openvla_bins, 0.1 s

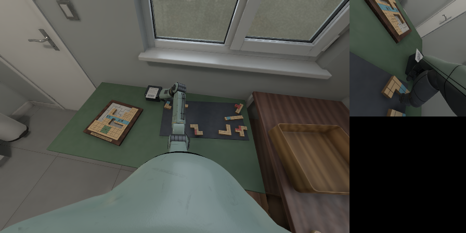R -63 -127 973, 12 28 95, -93 -29 21, 27, tips 19 24 149, 20 87 150, 8 53 90, -13 48 80. Base. Camera 781, 0 -57 -82

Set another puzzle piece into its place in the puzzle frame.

128 129 129 128 128 128 42 129 136 126 129 120 126 128 128 125 128 128 126 128 128 128
